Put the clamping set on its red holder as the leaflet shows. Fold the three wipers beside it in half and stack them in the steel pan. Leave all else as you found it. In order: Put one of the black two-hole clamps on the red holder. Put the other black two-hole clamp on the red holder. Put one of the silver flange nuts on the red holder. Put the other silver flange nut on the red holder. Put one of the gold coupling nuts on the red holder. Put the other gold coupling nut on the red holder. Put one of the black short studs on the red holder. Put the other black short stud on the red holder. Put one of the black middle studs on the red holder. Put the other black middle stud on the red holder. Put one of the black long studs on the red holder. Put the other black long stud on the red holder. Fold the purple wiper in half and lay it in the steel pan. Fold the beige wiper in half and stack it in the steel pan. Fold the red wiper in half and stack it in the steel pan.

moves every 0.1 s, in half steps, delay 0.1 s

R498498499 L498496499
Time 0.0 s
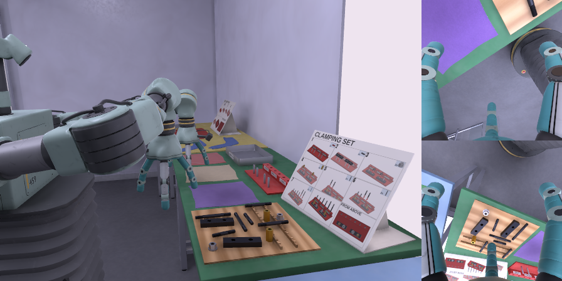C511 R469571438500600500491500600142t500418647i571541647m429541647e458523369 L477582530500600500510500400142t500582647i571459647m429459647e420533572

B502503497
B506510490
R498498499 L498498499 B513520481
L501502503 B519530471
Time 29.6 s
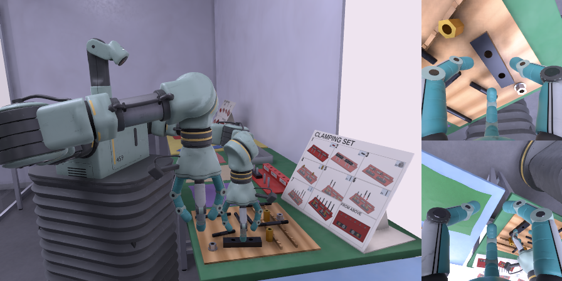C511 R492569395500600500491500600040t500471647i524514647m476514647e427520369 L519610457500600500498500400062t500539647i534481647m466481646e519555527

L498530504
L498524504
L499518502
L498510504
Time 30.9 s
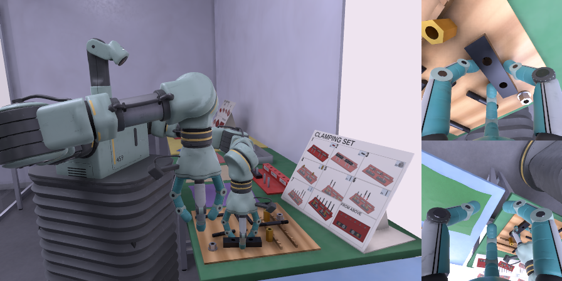C511 R492569395500600500491500600040t500471647i524514647m476514647e427520369 L519617457500600500497500400039t500528648i524486647m477486647e518560527

Lt500475486i472518481m528518481
Lt500469483i469520477m531520477
L499496502t500469482i479519483m521519483
Lt500464480i488521490m512521489
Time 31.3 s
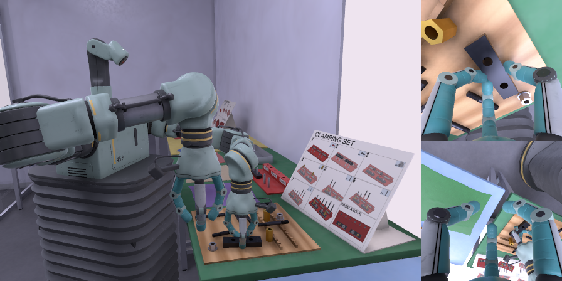C511 R492569395500600500491500600040t500471647i524514647m476514647e427520369 L519617457500600500498500400020t500528646i506488639m494488639e518560527

Lt500467483i483519486m517519485
Li483519485
hold
Lt500469484i484518485m516518485
Lt500469485i485518486
Lt500470485m515518486
L499494502i486517487
L499490502t500471486m514517487
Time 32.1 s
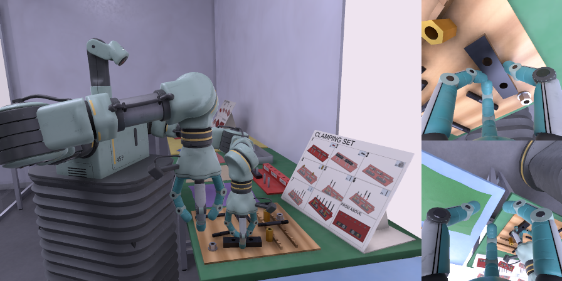C511 R492569395500600500491500600040t500471647i524514647m476514647e427520369 L519617457500600500497500400020t500527646i506487640m494488640e518560527

L499484502i487517488
L498478504m513517488
L496474503
L496474503
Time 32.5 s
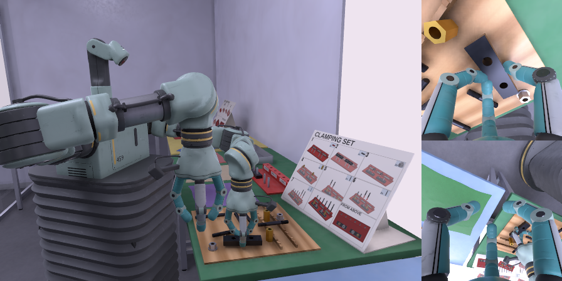C511 R492569395500600500491500600040t500471647i524514647m476514647e427520369 L519615457500600500497500400020t500527646i506488640m494488640e519559527

L496474503t500472487i488516489e499496497
L498478504e499498497
L499484502e499498497
hold
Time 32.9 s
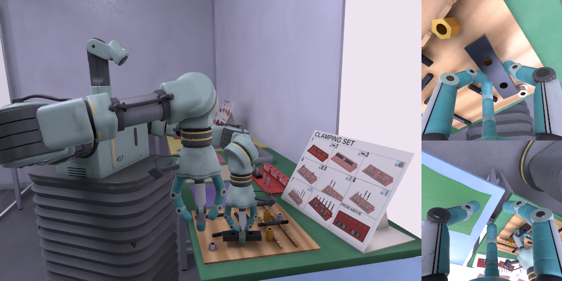C511 R492569395500600500491500600040t500471647i524514647m476514647e427520369 L519612457500600500498500400020t500527646i506488640m494488640e519557527

L499492502t500473487i489516489m512516489
hold
Li489516490
hold
L499488506
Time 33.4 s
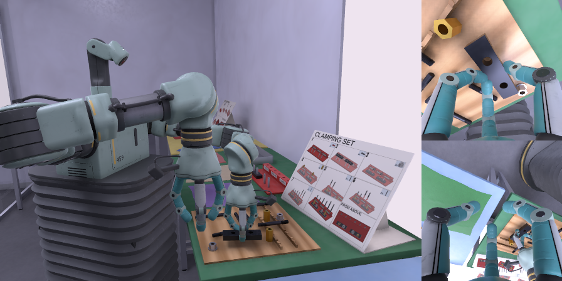C511 R492569395500600500491500600040t500471647i524514647m476514647e427520369 L519611457500600500498500400020t500528646i506488640m494488640e519557527

L498474508
L497454514
L497434519
L503428533500494500500
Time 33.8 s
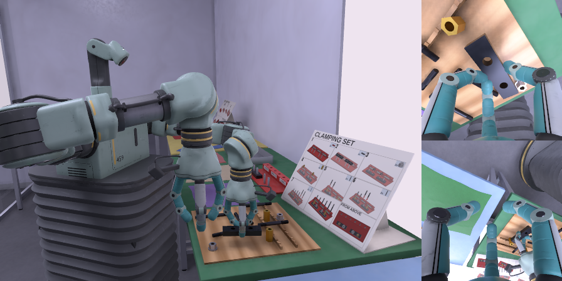C511 R492569395500600500491500600040t500471647i524514647m476514647e427520369 L519607458500600500498500400020t500528646i506488640m494488640e519555528

L509430552500484500500
L517448570500474500500
L521468581499468502500
L525484585500464500500
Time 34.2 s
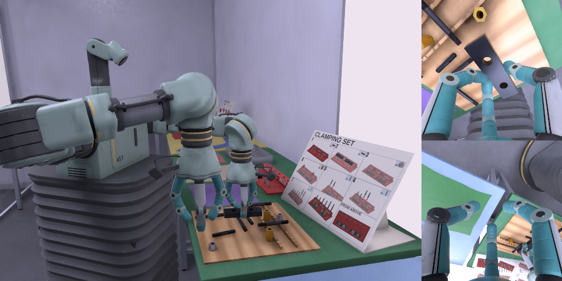C511 R492569395500600500491500600040t500471647i524514647m476514647e427520369 L520597466500600500507500400020t500528646i506488640m494488640e522548535

L525494585500462500500e509516577
L526496584500462500500
L526496584500462500500
L527496586500462500500
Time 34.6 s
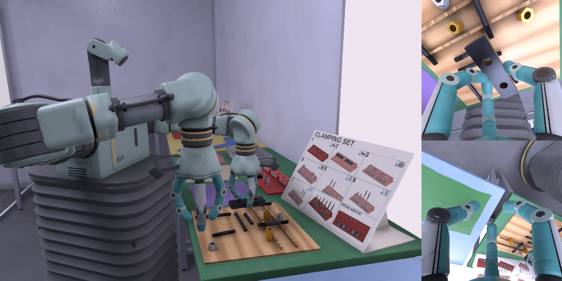C511 R492569395500600500491500600040t500471647i524514647m476514647e427520369 L525596480500600499529499404020t500527646i506488640m494488640e524549548

L527496586500462500500
L527496586502462501500
L525496585502462501500
L525496585500462500500
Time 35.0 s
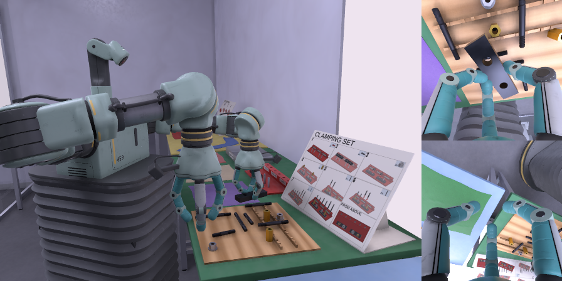C511 R492569395500600500491500600040t500471647i524514647m476514647e427520369 L529596493500600499547500412020t500527646i506488640m494488640e524551562

L525496585500462500500e486514574
L526496584500462500500
L528496585500462500500
L526496584500462500500
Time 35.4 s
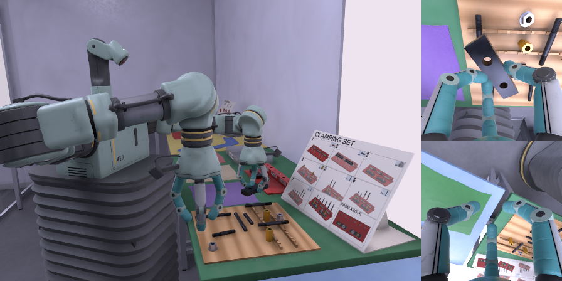C511 R492569395500600500491500600040t500471647i524514647m476514647e427520369 L534596509500600500568500427020t500527646i506488640m494488640e521552576

L526496584500462500500
L525496585502462501500
L525496585502462501500
L526494584501462498500
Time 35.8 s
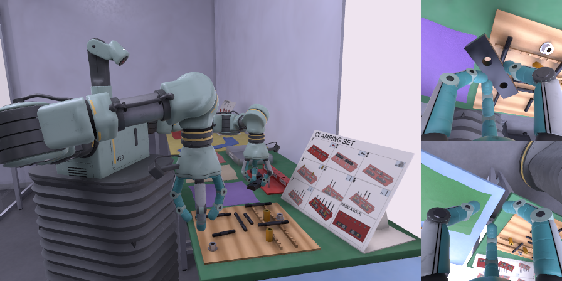C511 R492569395500600500491500600040t500471647i524514647m476514647e427520369 L539597524499600500583500444020t500527646i506488640m494488640e518553588

L526494584501464498500
L526494584501464498500
L526496584500462500500
L526496584500462500500
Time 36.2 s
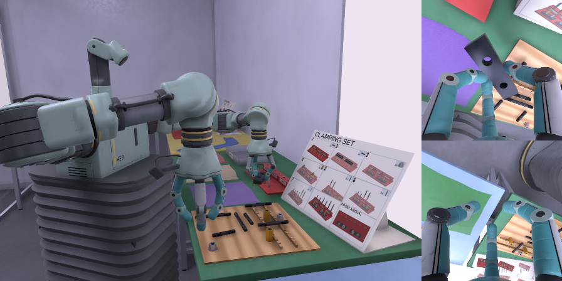C511 R492569395500600500491500600040t500471647i524514647m476514647e427520369 L544596538500600500593500464020t500527646i506488640m494488640e513552598

L526496584500462500500
L526494584500462500500
L524494583500462500500
L524496583501462498500
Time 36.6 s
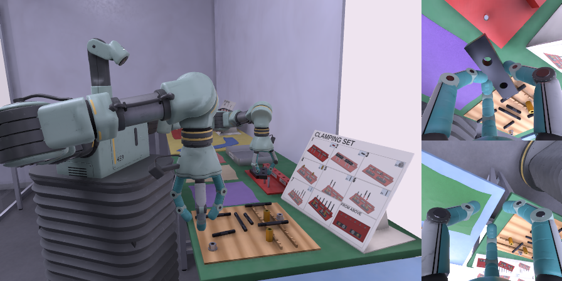C511 R492569395500600500491500600040t500471647i524514647m476514647e427520369 L549596552499600499599501486020t500527646i506488640m494488640e508552607

L524496583501462498500e479504527
L525502577501464498500e482508522
L522514566500470500500t500474488i489517489m511517489e484512517
L517524550500478500500
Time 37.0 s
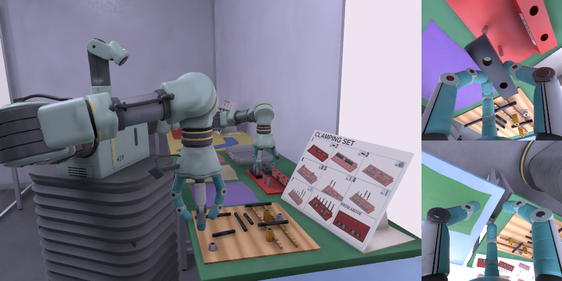C511 R492569396500600500491500600040t500471647i524514647m476514647e427520369 L553597566500600500600500508020t500527646i506488640m494488640e503552613

L512524533501486498500
L507518517501492498500
L501508507
hold
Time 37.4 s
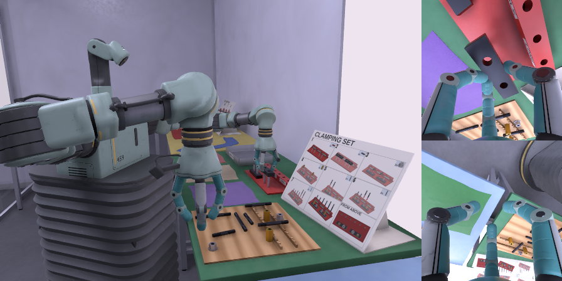C511 R492569396500600500491500600040t500471647i524514647m476514647e427520369 L556602572500600500599500516020t500528646i506488640m494488640e501554615

hold
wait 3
L497494496
L496494495
hold
